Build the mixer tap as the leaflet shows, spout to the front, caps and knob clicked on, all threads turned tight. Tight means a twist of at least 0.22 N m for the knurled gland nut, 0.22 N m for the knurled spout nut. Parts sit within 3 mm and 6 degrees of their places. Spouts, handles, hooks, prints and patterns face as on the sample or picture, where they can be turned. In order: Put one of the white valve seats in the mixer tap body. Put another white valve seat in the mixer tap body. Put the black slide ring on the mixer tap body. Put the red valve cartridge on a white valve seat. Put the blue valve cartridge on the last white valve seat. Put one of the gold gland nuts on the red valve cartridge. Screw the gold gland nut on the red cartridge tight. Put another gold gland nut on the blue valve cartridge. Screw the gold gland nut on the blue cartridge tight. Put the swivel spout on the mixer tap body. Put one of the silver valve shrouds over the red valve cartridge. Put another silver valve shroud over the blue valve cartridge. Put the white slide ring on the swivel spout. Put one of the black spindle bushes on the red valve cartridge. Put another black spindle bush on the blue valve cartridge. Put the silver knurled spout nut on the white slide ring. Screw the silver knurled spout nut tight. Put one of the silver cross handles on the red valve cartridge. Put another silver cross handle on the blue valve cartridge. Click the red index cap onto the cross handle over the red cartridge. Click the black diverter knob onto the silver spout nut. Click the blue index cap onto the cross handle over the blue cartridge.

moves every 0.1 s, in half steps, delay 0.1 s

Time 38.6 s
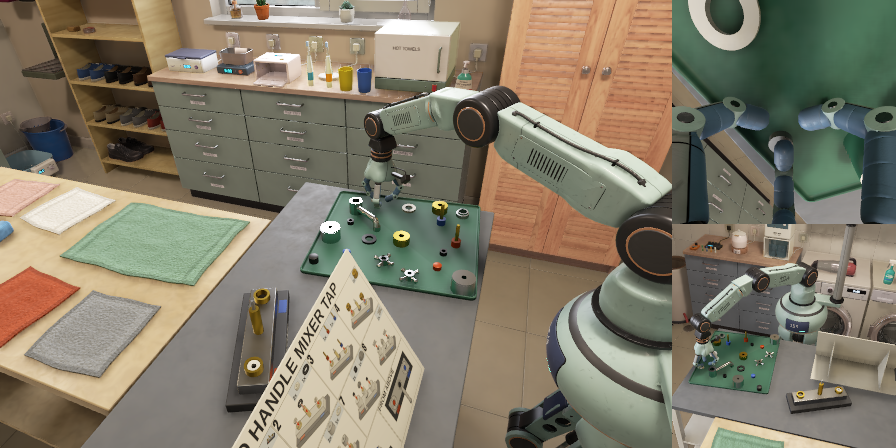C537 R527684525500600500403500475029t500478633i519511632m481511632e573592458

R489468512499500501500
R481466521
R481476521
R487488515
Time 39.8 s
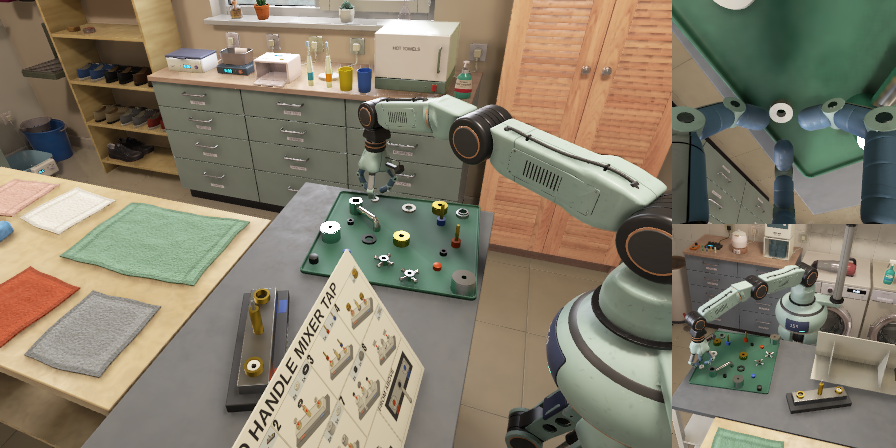C537 R523681530500600500403500476029t500478633i519511632m481511633e572605460

R501532501
R500520500
hold
hold
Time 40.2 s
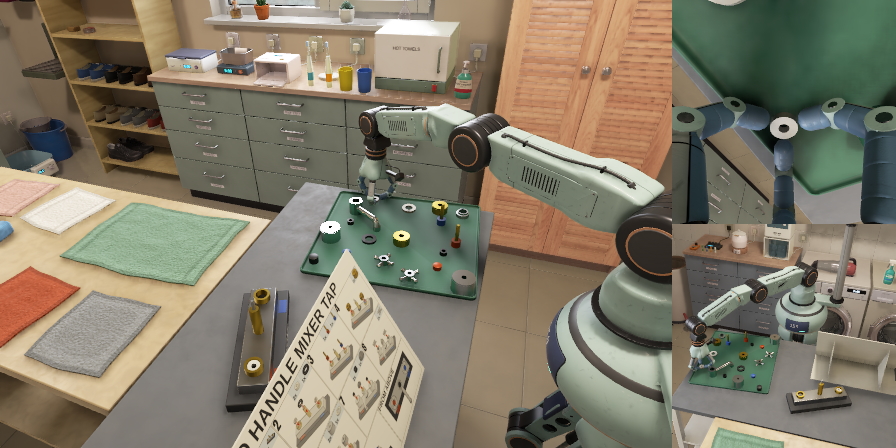C537 R523686531500600500403500476029t500478632i519511632m481511633e572608460

hold
Rt500505500i496498500m505498500
hold
Ri496498500m505497500
Rt500504500i496497500m505497500
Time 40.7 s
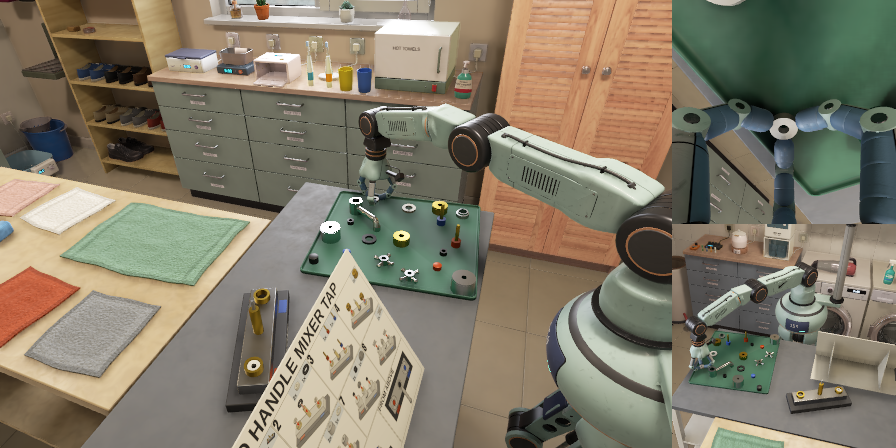C537 R523686530500600500403500476020t500482633i516509633m485509633e572608460

Rt500499500i500499500m501499500
Rt500501499i497498498m504498497
Rt500504496i493497495m507496494
Rt500506496i491496494m509495493
R500498500m508495495
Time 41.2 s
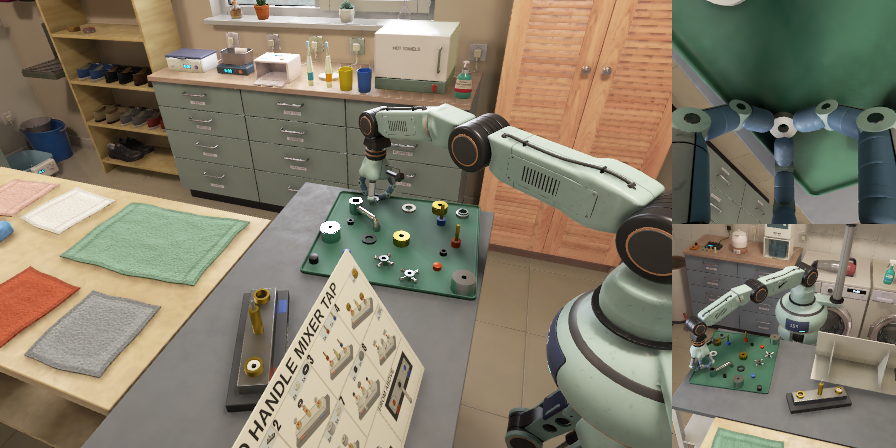C537 R523686531500600500403500476018t500482632i515508632m486508632e572608460

R500482500m507495495
R500462500
R498446496i493495496
R491442486500498500500
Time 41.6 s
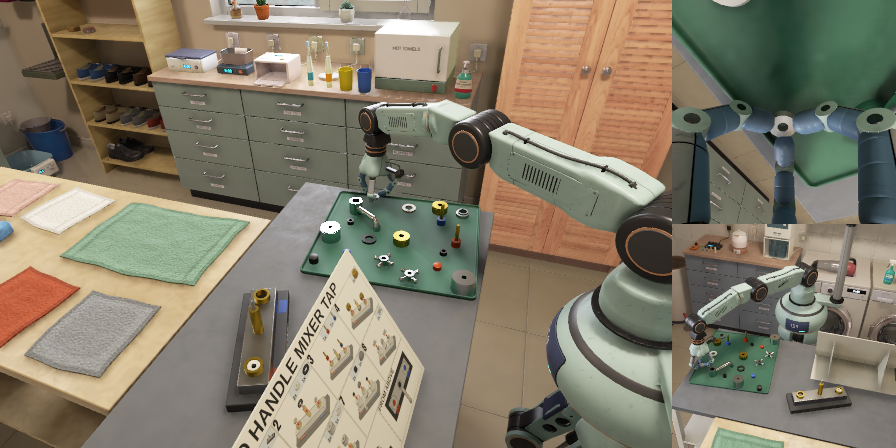C537 R523680530500600500403500476018t500482632i514509632m486508632e572602460

R475456462501494499500
R460470434501490499500
R445478412500486500500
R439480401500484500500
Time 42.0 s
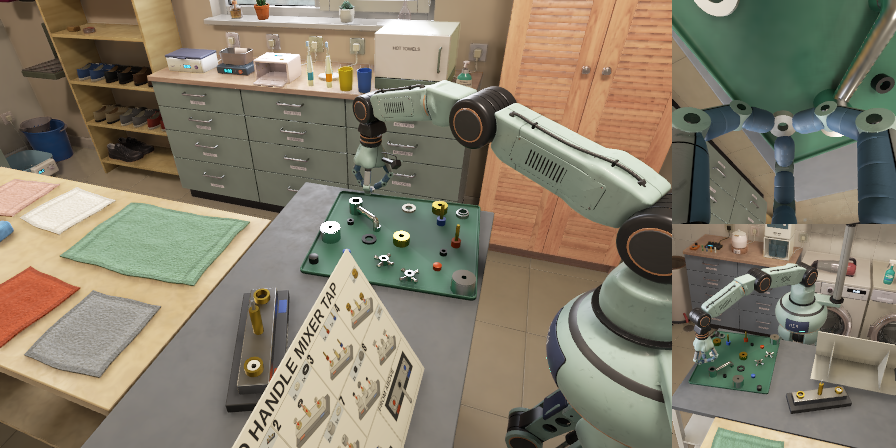C537 R517671520500600501405500470018t500482632i514509632m487508632e568586452

R440484400499484499500
R438486398499482499500
R437488400499482501500
R436488398499482501500
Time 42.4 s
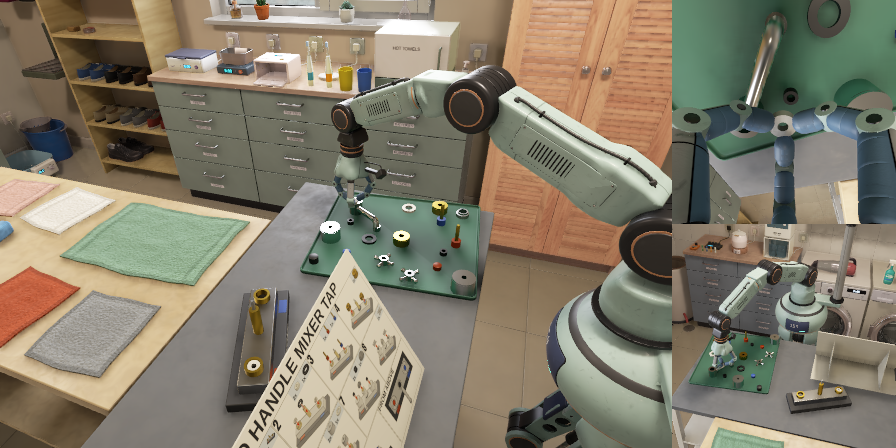C537 R503668498500600501409500458018t500482632i514509632m487508632e561576440

R438490398500480500500
R438492398499480499500i494494494m506494495
R437492397497480500500
R437492400499480501500
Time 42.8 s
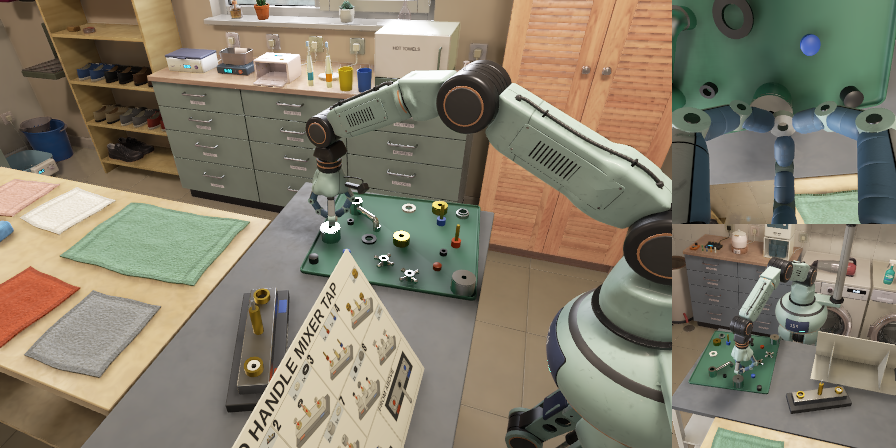C537 R491666478500600500416500446018t500482632i514508632m487508632e556573431

R437492400500480500500
R438494398500478500500
R437496397499478501500
R437496400499482501500
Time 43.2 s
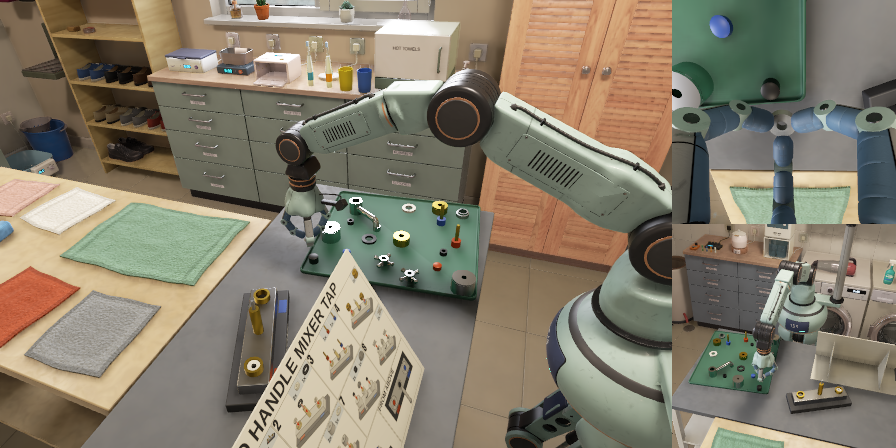C537 R475665453500600501427500432017t500482632i515507631m486507632e548574417

R438498398499482499500t500507496i494496496m506496496
R440500400500482500500
R444502406499484501500
R451504420499484501500
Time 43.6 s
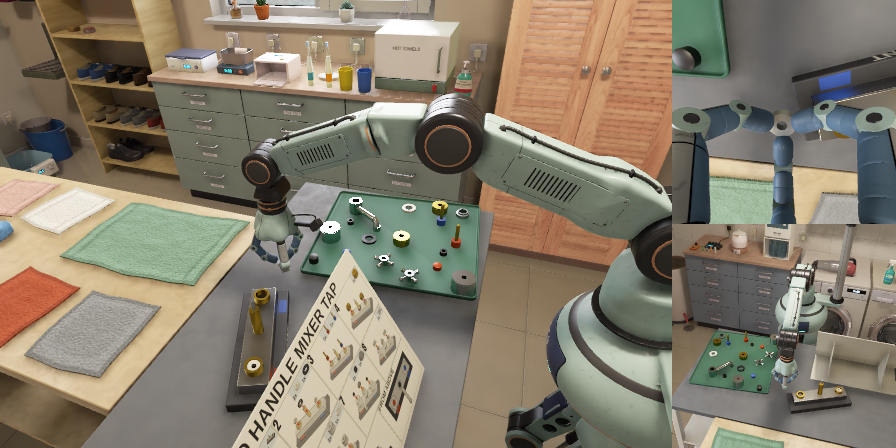C537 R461664431500600500437500423017t500482632i515507632m486507632e541582407

R465508444499486501500
R478510464500488500500
R489506482
R497502494499498501500
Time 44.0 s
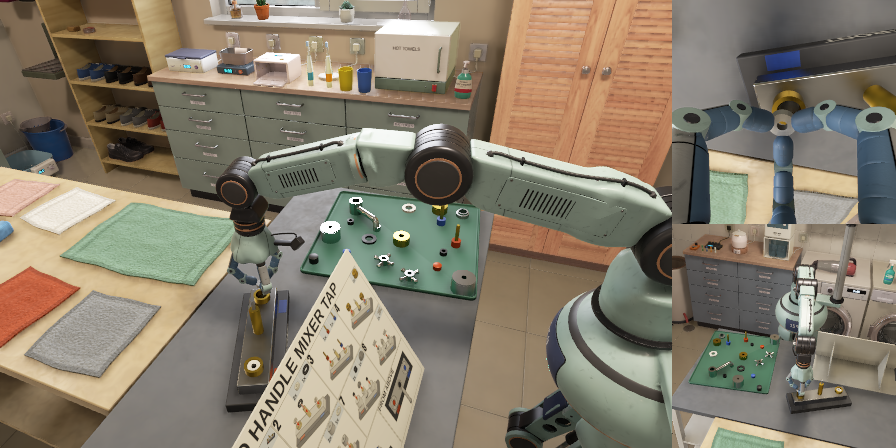C537 R454666420500600500445500417017t500482632i515507632m486507632e537590402

hold
hold
R499508501503500497500
R500514500506500497500
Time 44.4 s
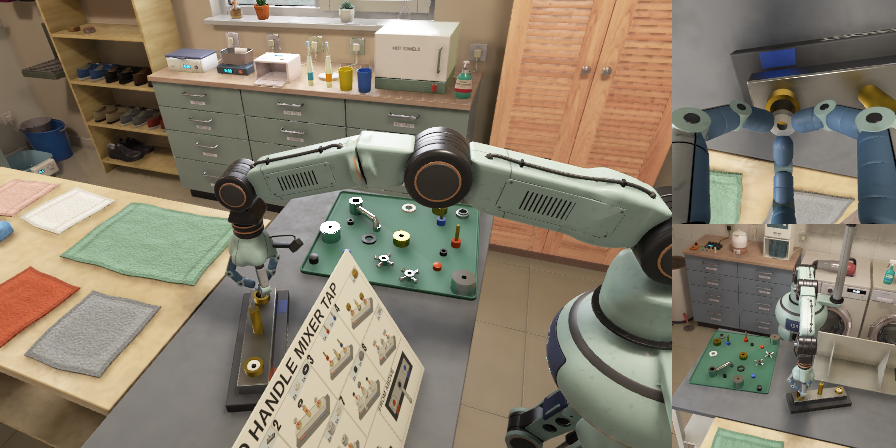C537 R454666420500600500445500417017t500482632i515507632m486507632e537591402

R499518499508500497500
R500516500508500497500
R500516500
R500512500
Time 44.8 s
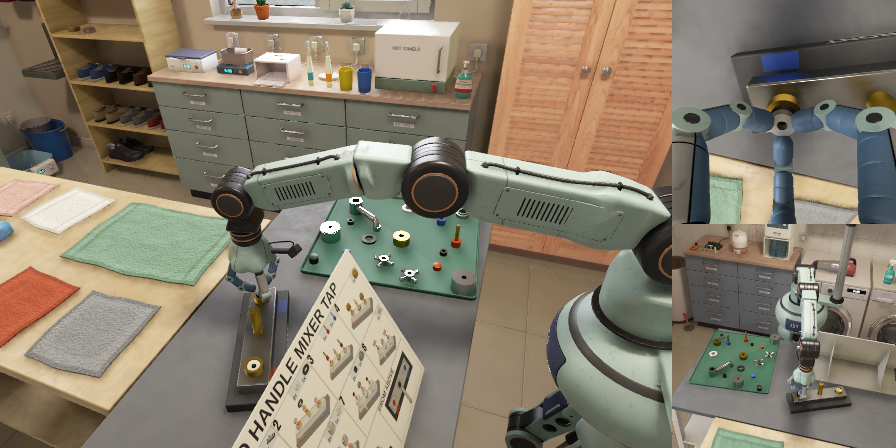C537 R454669420502600505445506417017t500482632i515507632m486507632e536594401

R501510499
R501508499
hold
hold
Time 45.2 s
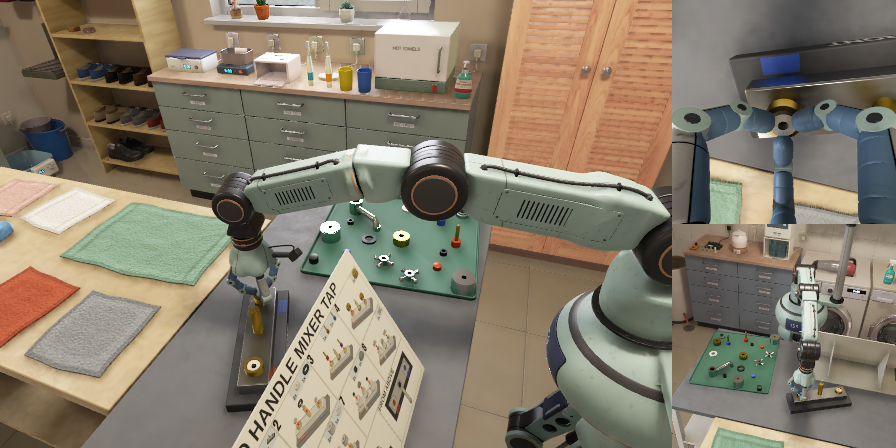C537 R454671420502600505445506417017t500483632i515507632m486507632e536594401

hold
Rt500505497i495497497m505496498
Rt500502499i498499499m502499499
Rt500499500i501500500m499501500
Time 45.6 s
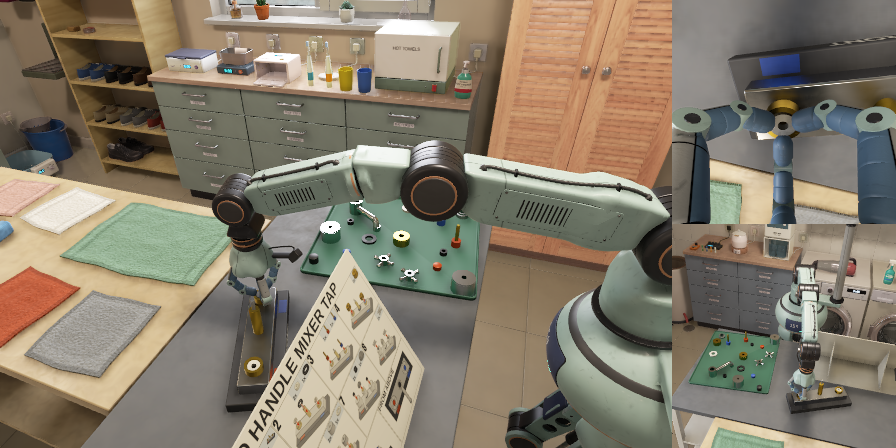C537 R454671420502600505445506417017t500483632i515508632m486507632e536594401

Rt500496500i503502500m497502500
Rt500495500i504502500m496502500
Ri504503500m496503500
Rm497502500
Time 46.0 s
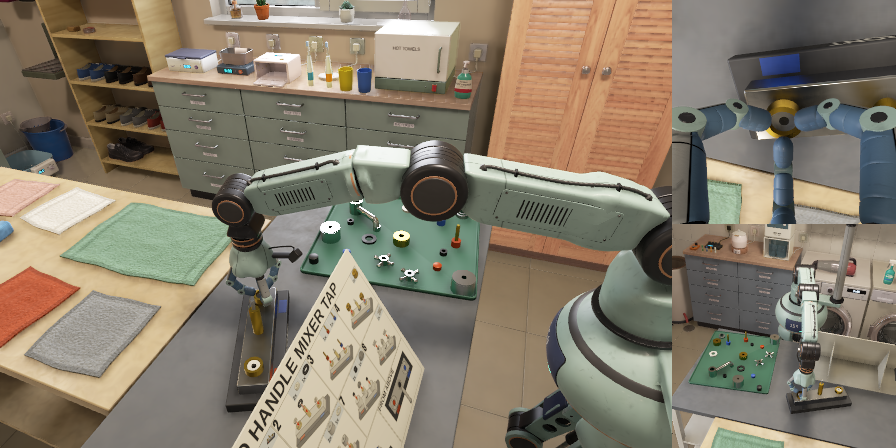C537 R454671420502600505445506417025t500478632i518509632m483509632e536594401

hold
hold
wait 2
R503488506t500492500i507504500m493504500
R512474514500502500500
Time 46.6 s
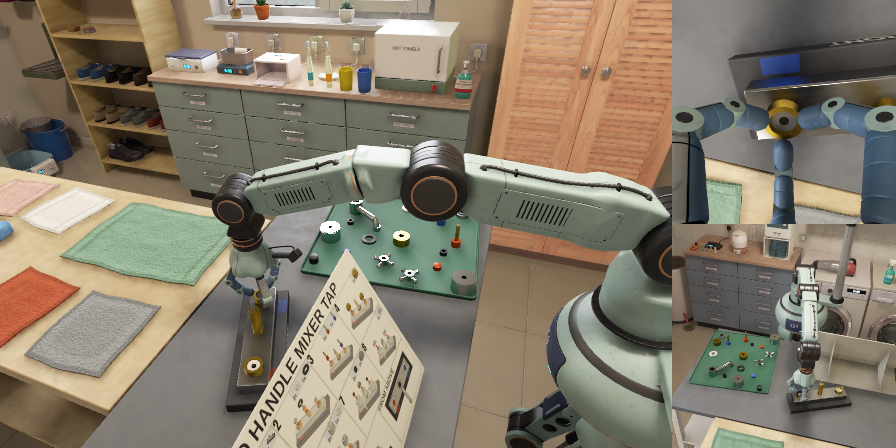C537 R454671420502600505445506417029t500477632i520511632m481511632e536594401

R534472537500506500500m494504500
R558478561500512500500
R576486577499514501500t500499501i501501501
R582492582499516501500
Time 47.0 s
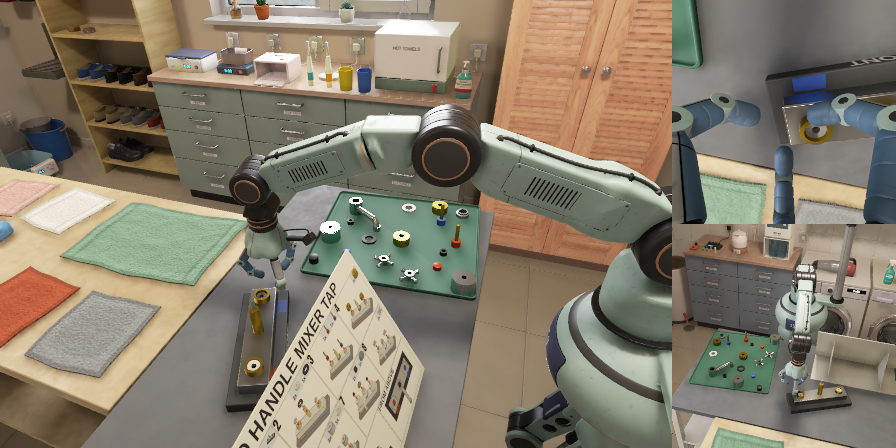C537 R465666432502600505439505421045t500470632i526515632m474515632e544576407

R584496587499518501500
R584500587497518500500
R584502587499518499500
R584506587500520500500
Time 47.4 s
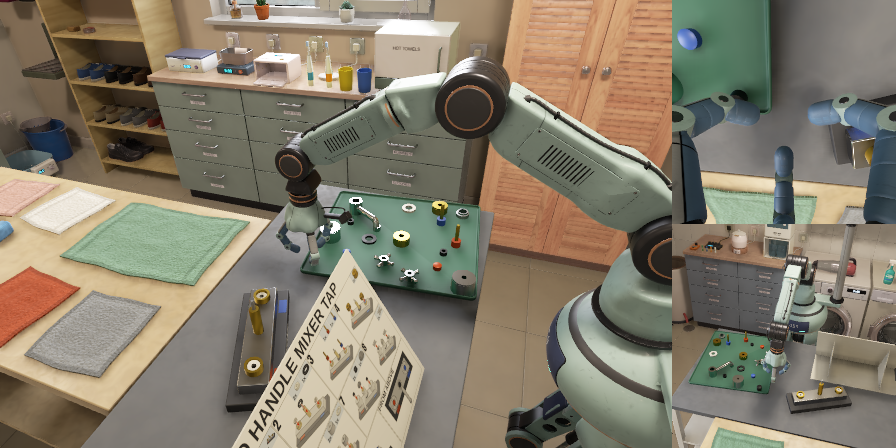C537 R484666450501600503428503430045t500469633i527515633m474515632e554564416

R584508587499520501500
R584512587499520501500
R582516585499518499500
R580520581499518499500
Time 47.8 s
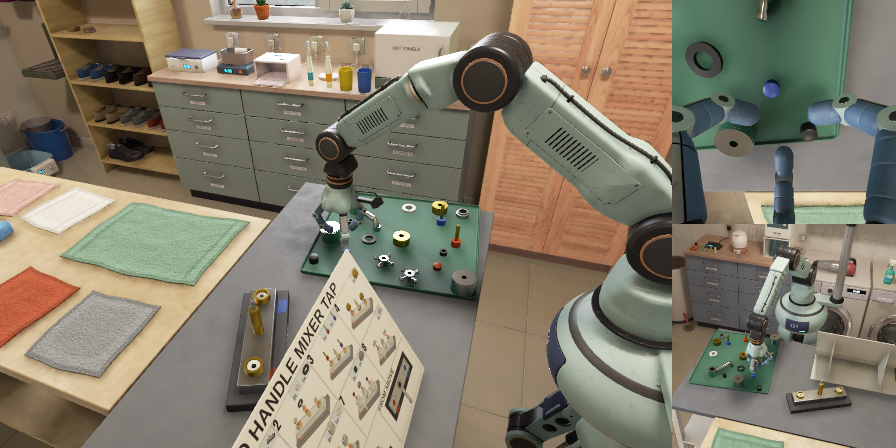C537 R503668469500600501419501442045t500469633i527515633m474515632e562559426

R573528574500518500500
R560530562500516500500
R540532542499514501500
R521528522499512501500
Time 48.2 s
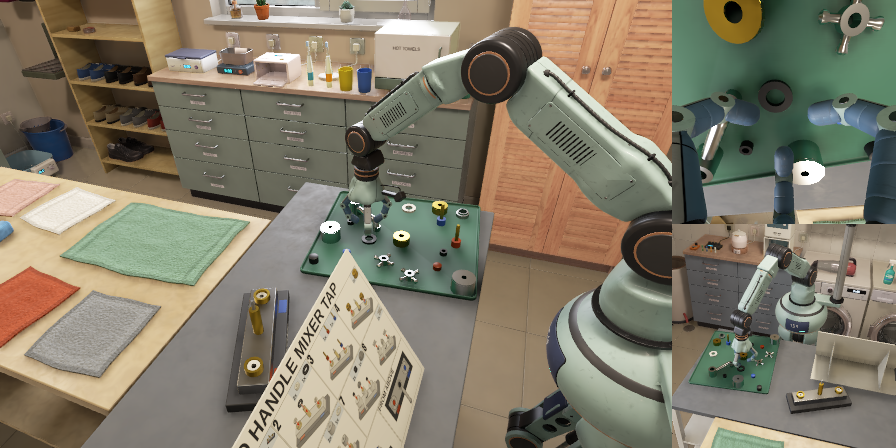C537 R516675482500600500412500452045t500469633i527515633m474515632e567561434

R509518508
R503506503501502499500
hold
hold
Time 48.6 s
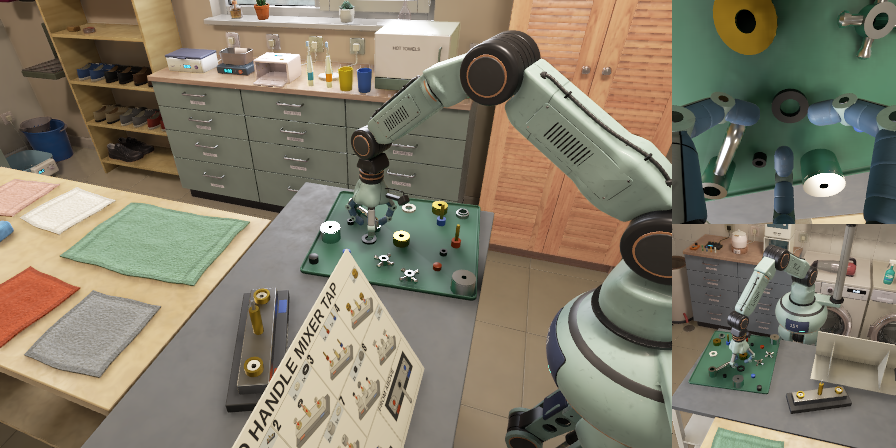C537 R517677483500600500411500455045t500469633i527515633m474515632e567562435

R496512496
R494526495
R494536495
R496540496
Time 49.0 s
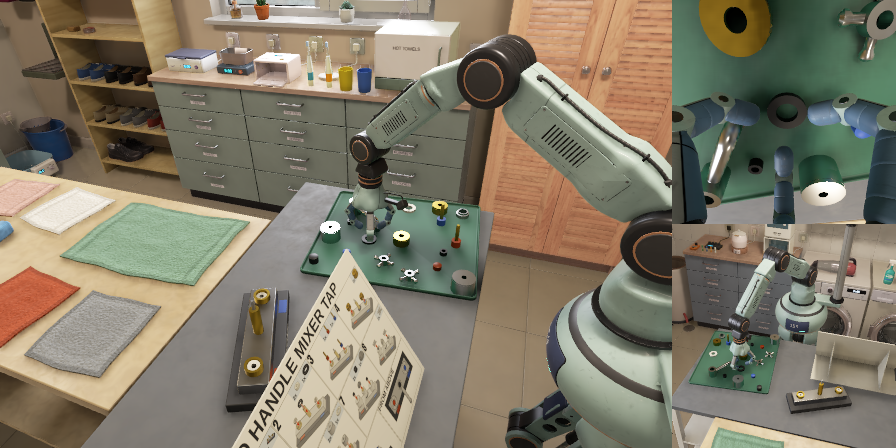C537 R516682483500600500411500455045t500469633i527515633m474515632e565565436

R497532497
R499522499
R500510500
hold
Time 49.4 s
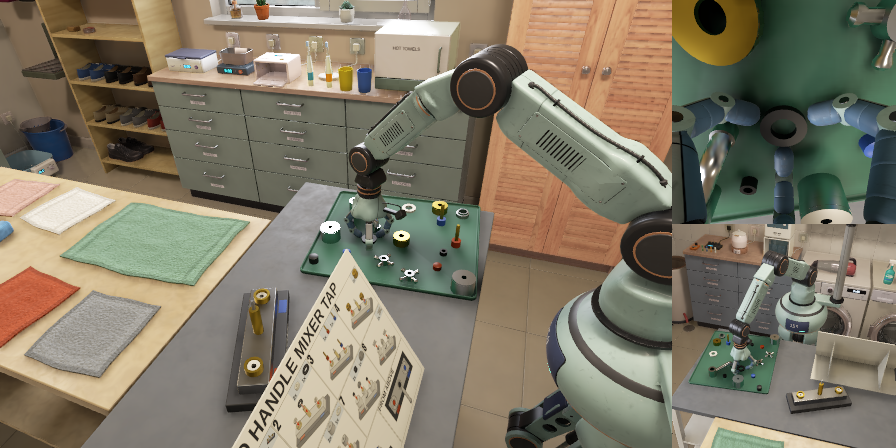C537 R516686482500600500411500455045t500469633i527515632m474515632e564568437

hold
Rt500503500i496498500m504498500
hold
Rt500506500i496498500m504498500
Rt500505500i496498500m504498500
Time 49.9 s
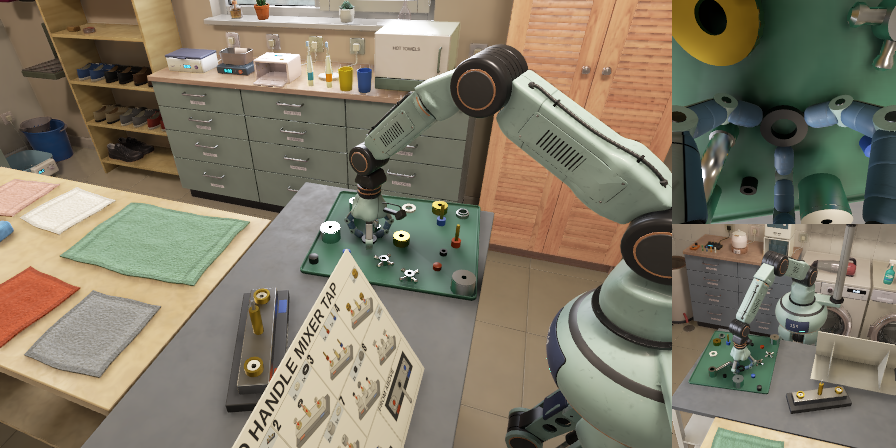C537 R516687482500600500411500455038t500473632i523513632m477513632e564568437

Ri496498500m504498500
Rt500500499i498499499m502499499
Rt500503498i494497497m506496497
Rt500506496i490494494m510494494
R501492499t500508496i489494493m511494493
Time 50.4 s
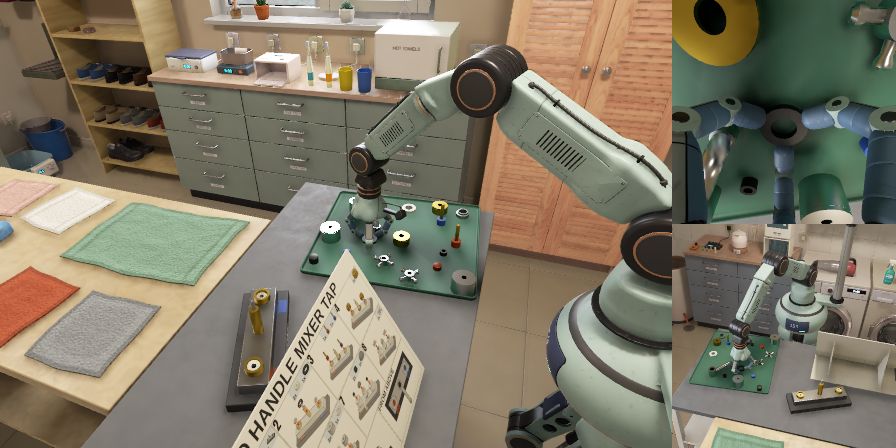C537 R516687482500600500411500455034t500475632i522512632m479512632e564568437

R500472497i490494494m510494494
R490454478500498500500
R480448444500492500500
R470448416500486500500m510495495
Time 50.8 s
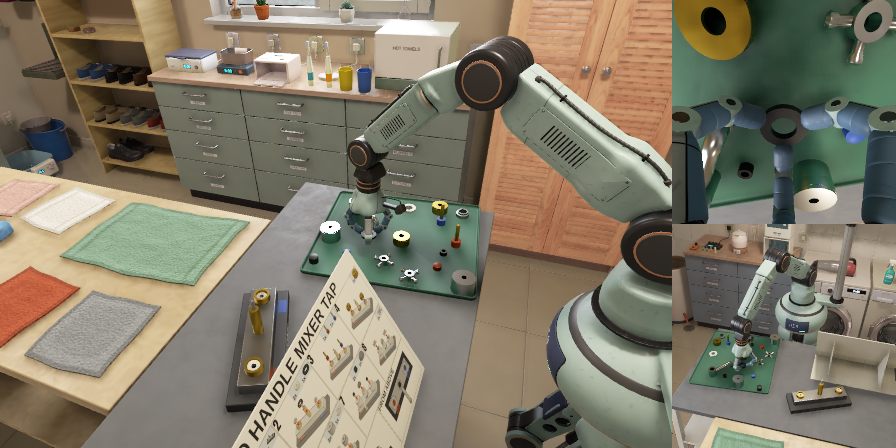C537 R514678476500600501412500452033t500475632i521512631m479511631e565561432

R461448400499484499500
R455448392499484499500
R451452391500482500500
R445454394499480501500
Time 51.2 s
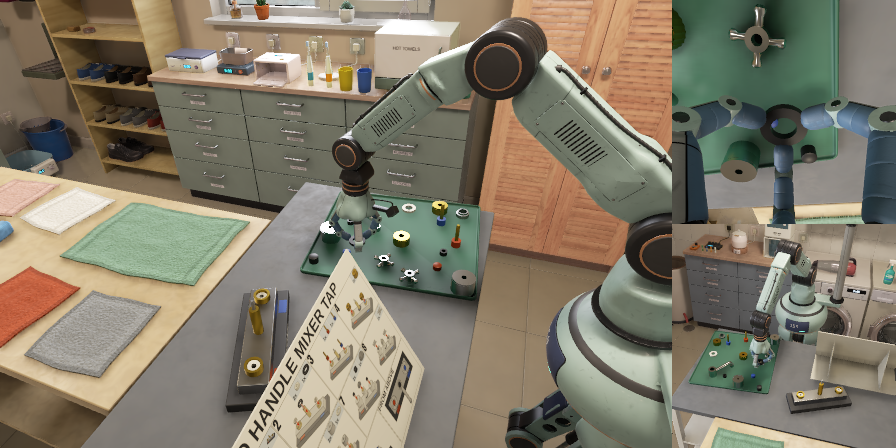C537 R504667453500600501419501441033t500475632i521512631m479512631e564552418

R440456397497478500500
R434458397499478499500
R430460399500478500500
R426462400499478501500
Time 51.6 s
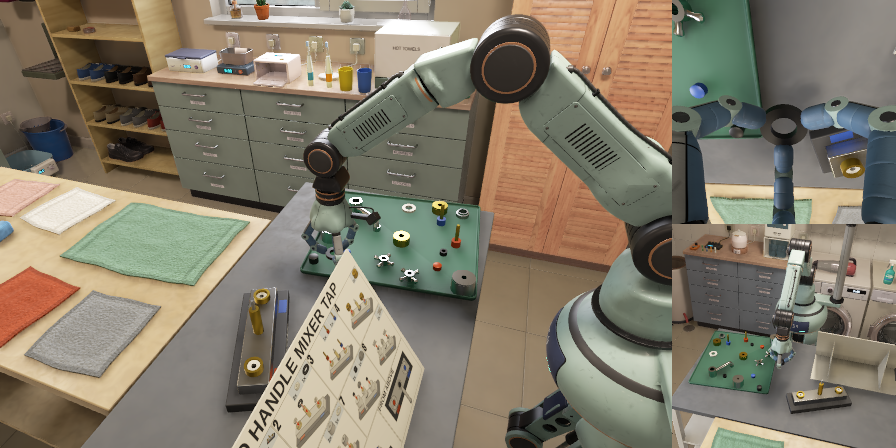C537 R490658431500600501430501429033t500475632i521512631m479512631e560551407

R423464403497478500500
R418468409499478499500
R411470411500478500500
R412478418499480501500
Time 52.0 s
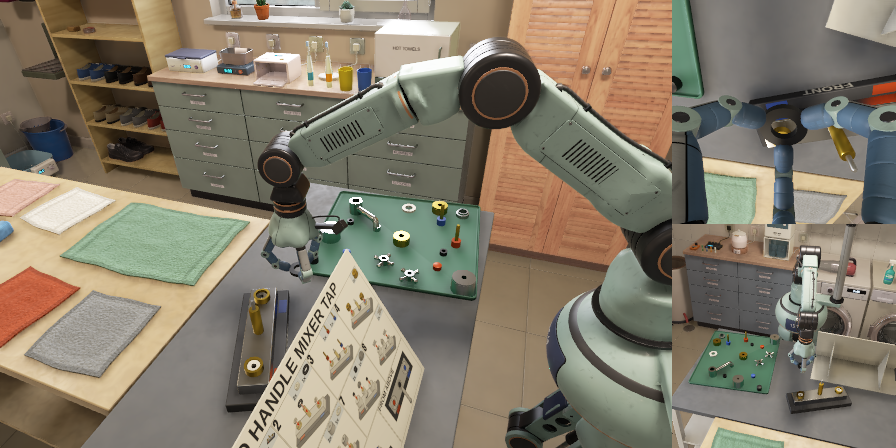C537 R471650411501600501443501418033t500475632i521512631m479512631e551559397

R417488425499482501500
R431500442499484501500
R454512464499486501500
R478514483500490503500
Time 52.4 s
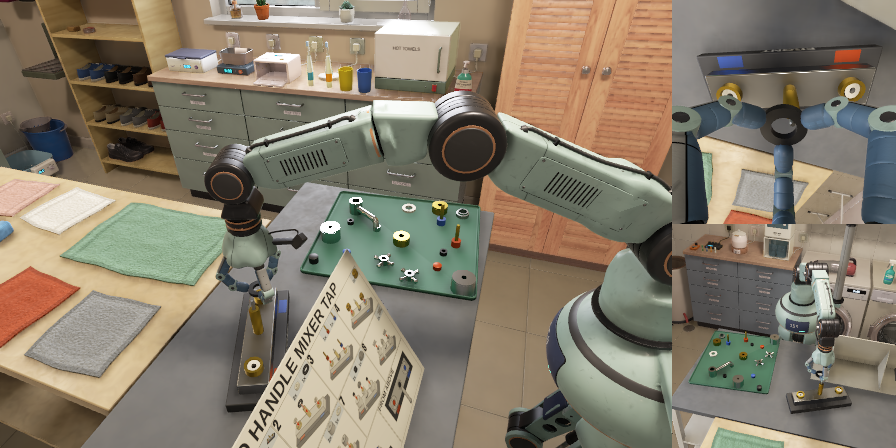C537 R457650398501600500453501412033t500475632i521512631m479512631e542574391

R491508495i491493495
R497502500499498501500
hold
hold
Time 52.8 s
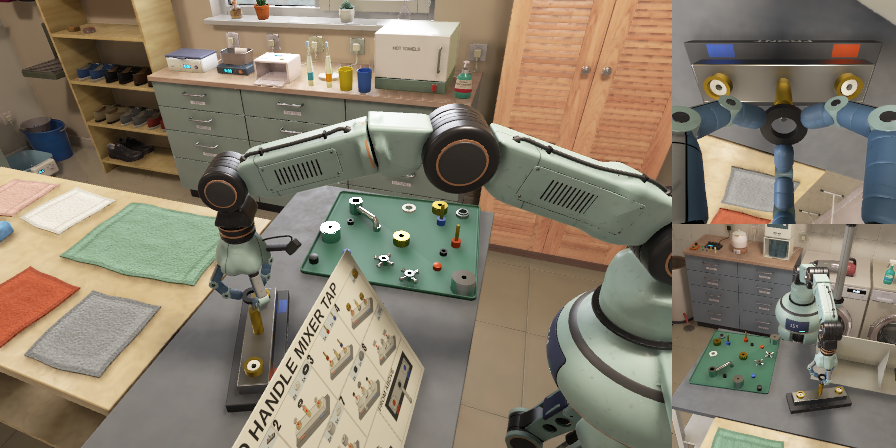C537 R455651397500600500456500410033t500475632i522511632m480512631e541576391

R497506500501500499500
R494514500503500497500
R496526499503500497500
R497534500
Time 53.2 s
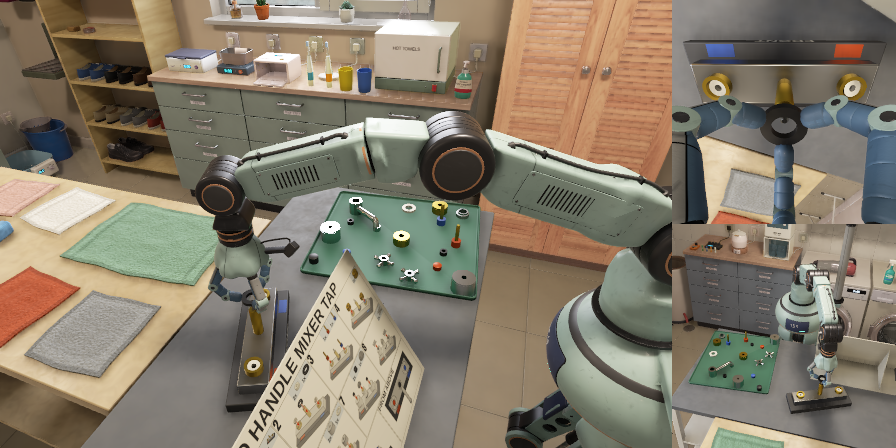C537 R455653398501600501456502410033t500475632i522511632m480512631e540578391

R500544500
R501550501
R500550500
R500550500
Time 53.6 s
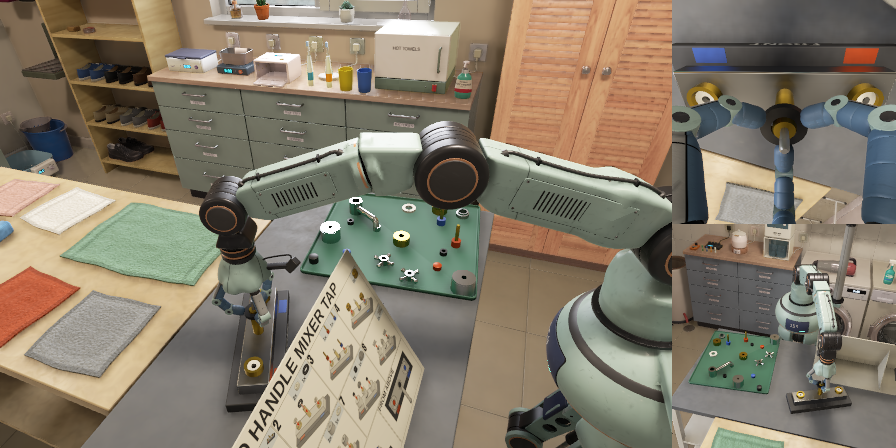C537 R454664398501600502456502410033t500475632i522511632m480512631e538583391

R500548500t500508495i490494494m508495496
R500542500
R500534500
R500522500
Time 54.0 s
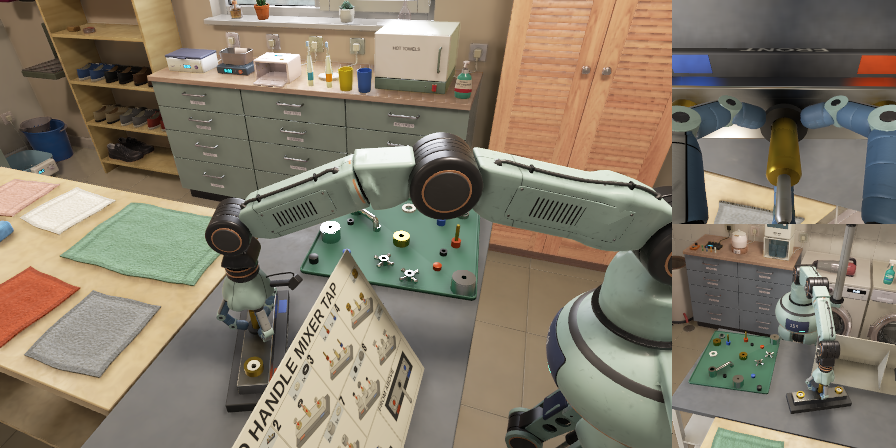C537 R454673398502600502456502410033t500475632i522512632m480512632e537587391

R500510500
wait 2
Rt500506497i492495496m507496497
Rt500502499i497498499m502499499
Rt500499500i501500500m499500500
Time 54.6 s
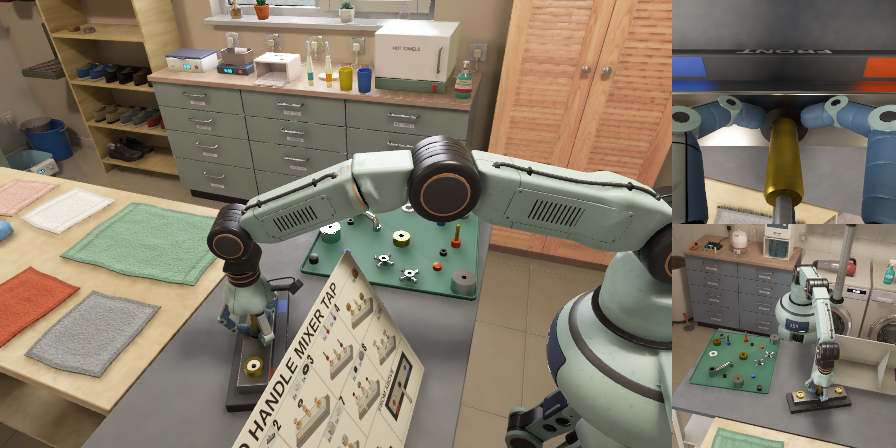C537 R454675398501600502456502410033t500475632i522512632m480512632e537588391

Rt500497500i503502500m497502500
Rt500495500i504502500m496502500
Ri503502500
Rm497502500
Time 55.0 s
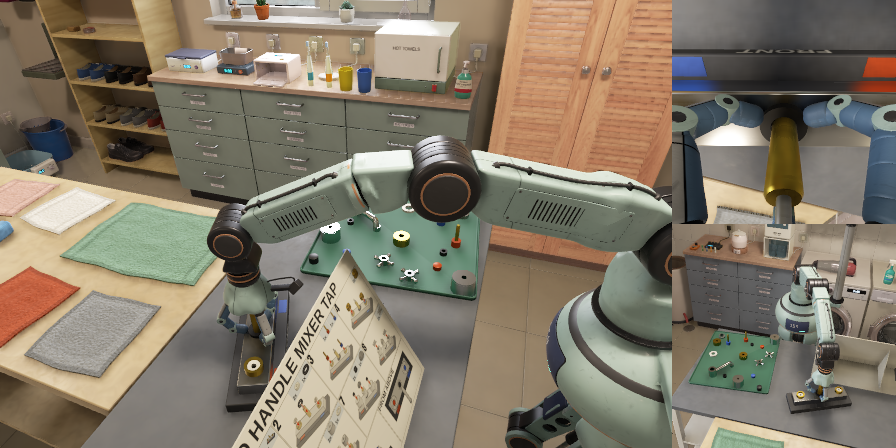C537 R454675398501600502456502410039t500472632i524513632m477513632e537588391

hold
R500496500m499501500
R500478500
R500454500
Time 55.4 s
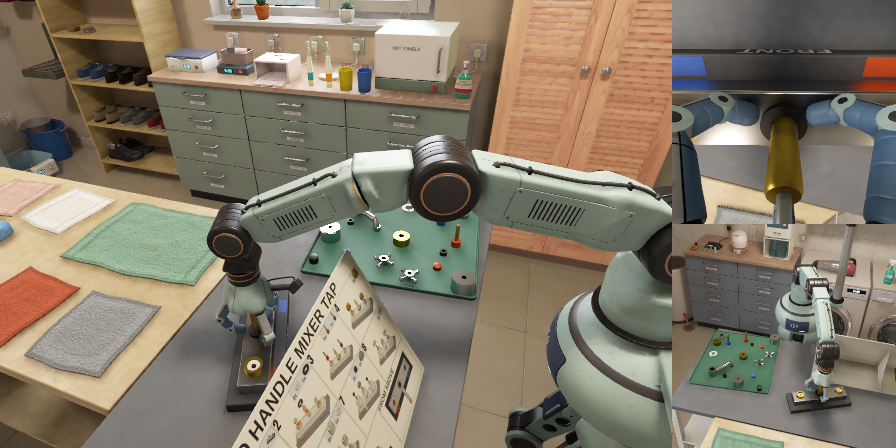C537 R454673398501600502456502410044t500469632i526514632m474515632e537587391

R500424500i500501500
R501406501500502500500
R512414508500504500500m499500501
R529436518500506500500
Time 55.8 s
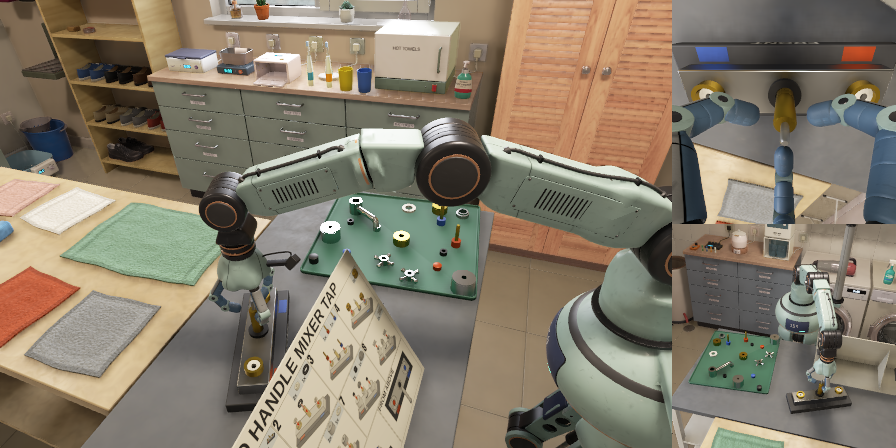C537 R455657398501600502455502411044t500469632i526515632m474515632e539581391

R559460540500510500500
R585474558500514500500
R599484566499518499500
R602492566500520497500
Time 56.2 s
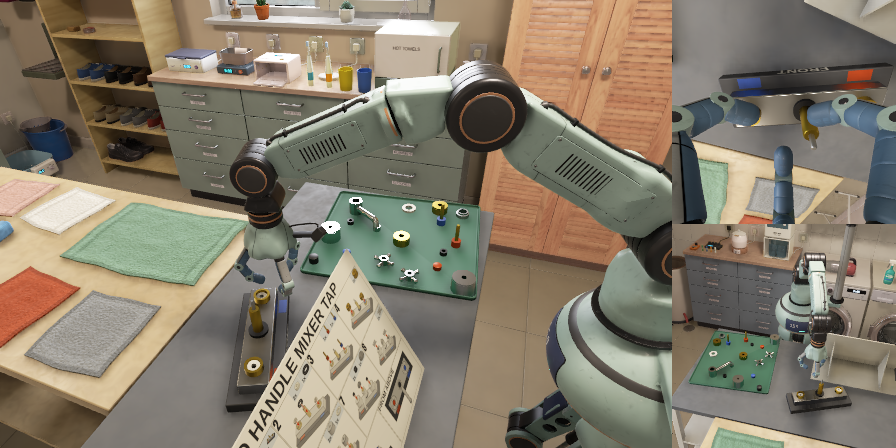C537 R472649409500600501446501416045t500469632i526515632m474515633e552557396

R605498568501520499500
R604500570500522500500
R604504570500524500500
R602508569500524497500
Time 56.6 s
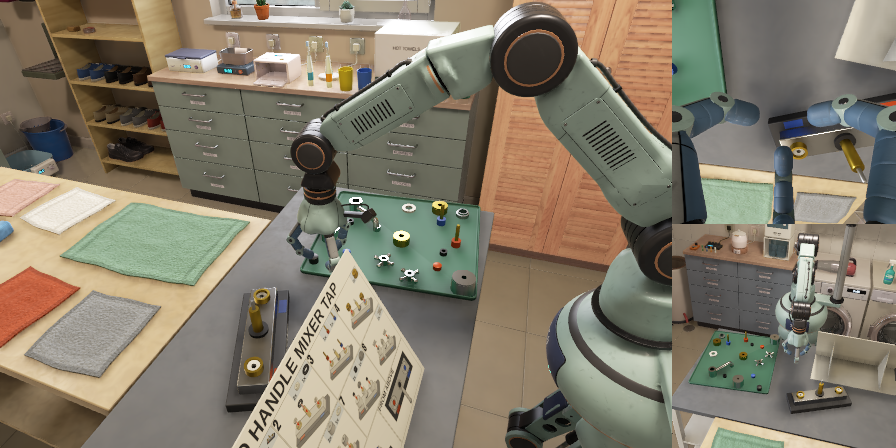C537 R495649424500600501432500426045t500469632i526515632m474515633e567543402

R604508567500524497500
R602510566501524499500
R602512569501524499500
R602512569500524500500
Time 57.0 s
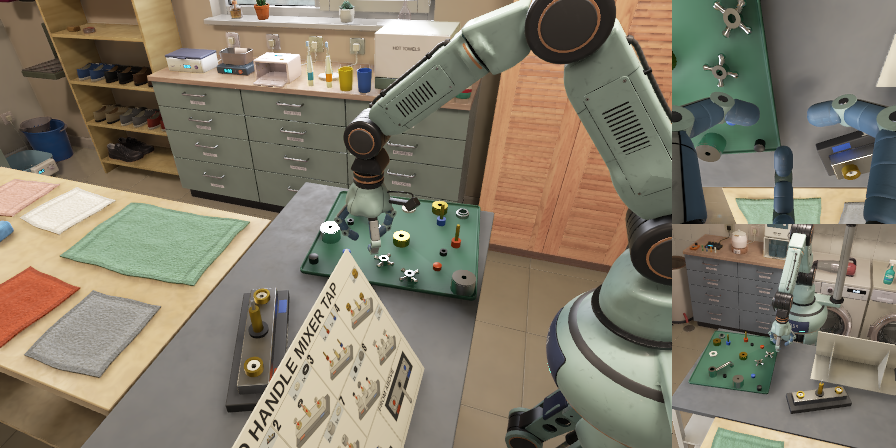C537 R519651439500600501420501440045t500469632i526515632m474515633e579535407

R602514569500524500500
R602516569501524499500
R601518567501524499500
R601520567500524497500
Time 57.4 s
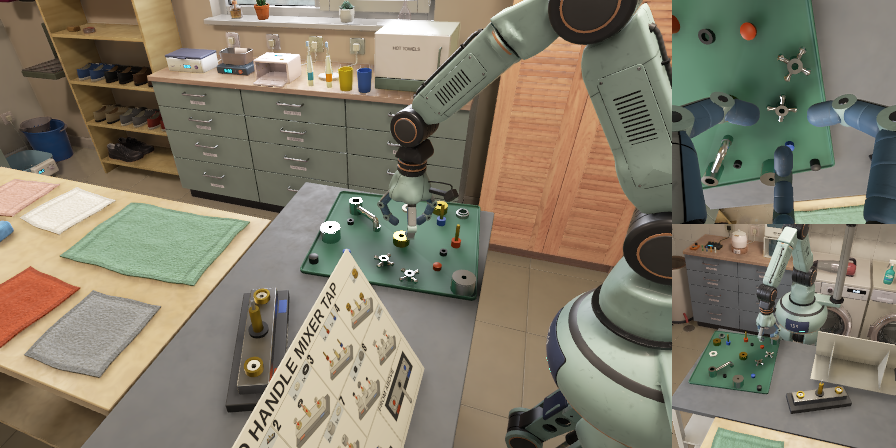C537 R542655453500600500410500456045t500469632i526515632m474515633e589532412

R601524567500522497500
R599528566501520499500
R591530561501518499500
R578532551501518499500
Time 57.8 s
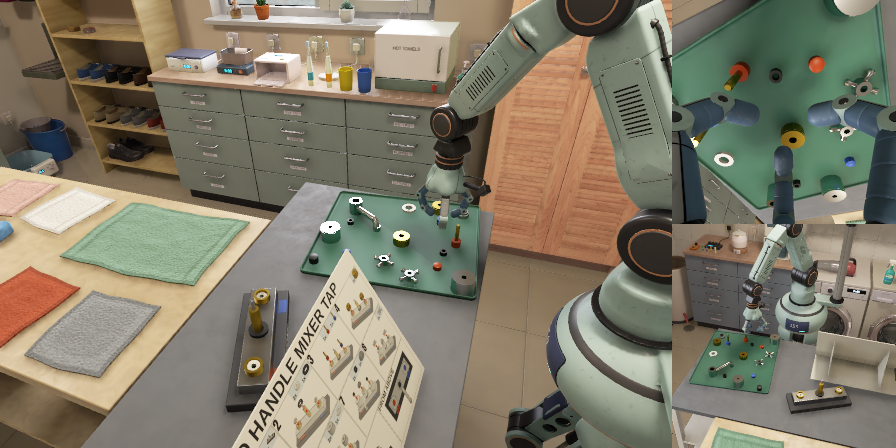C537 R563660467500600500404500471045t500469632i526515632m474515633e595532420

R551534536500516500500
R529530521500514500500
R513516509501508499500
R504504501
